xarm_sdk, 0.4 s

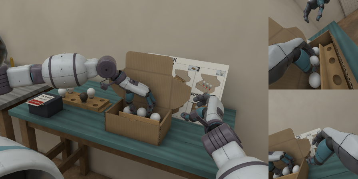R 816 -257 173, 52 75 -42, 83 -32 46, 60, tips 21 18 153, 30 98 155, 6 98 154. L 857 -28 76, 23 -9 -97, -36 92 -17, 35, tips 20 -30 153, 34 -86 155, 9 -84 154. Base. Camera 23 -446 561, 81 45 -38, 49 -87 3
right.set_servo_cartesian([815.6, -257.5, 172.6, 131.9, -51.5, 110.2])
right.set_gripper_position(427)
right.move_thumb(21.4, 17.7, 153.1)
right.move_index(29.8, 97.9, 154.6)
right.move_middle(5.8, 97.8, 154.2)
left.set_servo_cartesian([856.9, -28.0, 76.5, -169.9, 10.2, -156.9])
left.set_gripper_position(250)
left.move_thumb(20.4, -29.5, 153.3)
left.move_index(33.9, -85.6, 154.8)
left.move_middle(9.0, -84.3, 154.2)
base.move(0.0, 0.0, 0.0)

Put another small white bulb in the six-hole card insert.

right.set_servo_cartesian([815.7, -257.5, 172.4, 131.9, -51.6, 110.2])
right.set_gripper_position(426)
right.move_thumb(21.5, 17.4, 153.1)
right.move_index(29.8, 98.0, 154.6)
right.move_middle(5.8, 97.6, 154.1)
left.set_servo_cartesian([856.9, -28.0, 68.5, -169.9, 10.2, -156.9])
left.set_gripper_position(151)
left.move_thumb(20.4, -30.5, 153.3)
left.move_index(33.9, -84.6, 154.8)
left.move_middle(9.0, -83.3, 154.2)
